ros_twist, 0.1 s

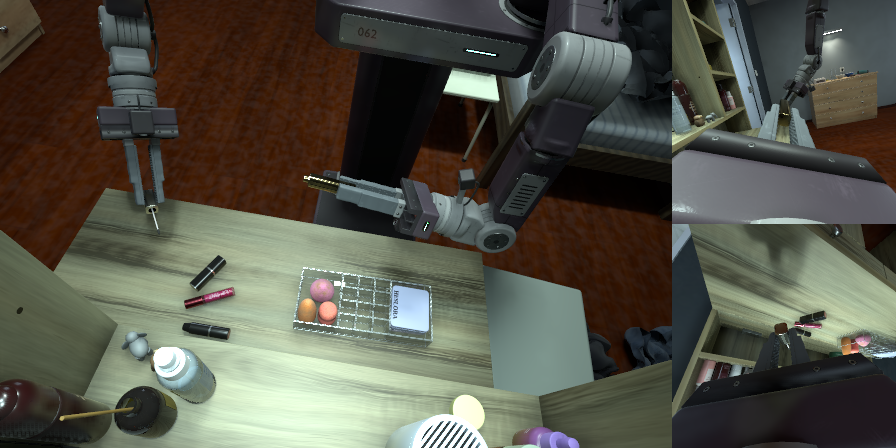R 467 -434 121, 70 22 -68, -53 79 -29, 19. L 429 -109 185, 0 -99 14, -91 -6 -42, 19. Camera 808 -117 652, -55 1 -83, -14 99 10

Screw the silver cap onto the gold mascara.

right_twist: {linear: {x: -0.034, y: 0.071, z: 0.074}, angular: {x: -0.29, y: -0.26, z: 0.63}}
right_gripper: {position: 0.001}
left_twist: {linear: {x: 0.000, y: 0.000, z: 0.000}, angular: {x: 0.00, y: 0.00, z: 0.00}}
left_gripper: {position: 0.000}
